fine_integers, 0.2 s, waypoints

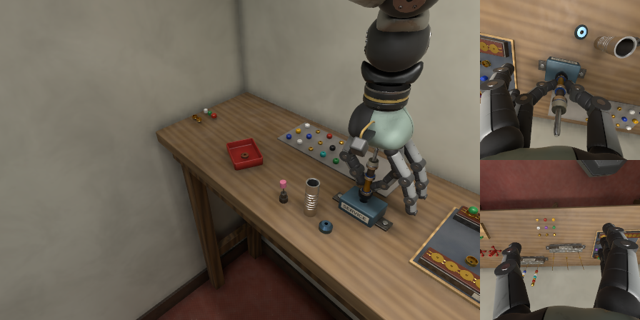R 476 -467 256, 0 0 -100, 0 100 0, 126, tips 0 -75 145, 23 74 147, 0 74 147, -23 74 147. L 629 30 79, -2 -6 -100, -7 100 -6, 7, tips 0 14 144, 23 -78 145, 0 -10 147, -23 -77 145. Base. Camera 220 -122 442, 50 61 -61, 74 -67 -7
47633,-46722,25602,-3,-31394,-27,12610,0,-7531,14509,2303,7365,14673,0,7365,14673,-2303,7365,14673,62934,3041,7906,1084,-31188,890,665,0,1399,14433,2303,-7754,14504,0,-1036,14658,-2303,-7704,14478,0,0,0

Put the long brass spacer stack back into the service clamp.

47634,-46669,25623,-3,-31405,-15,12610,0,-7528,14510,2303,7361,14675,0,7361,14675,-2303,7361,14675,62909,3091,7918,1082,-31187,887,1032,0,1577,14471,2303,-7861,14461,0,-1292,14690,-2303,-7714,14469,-40,66,3
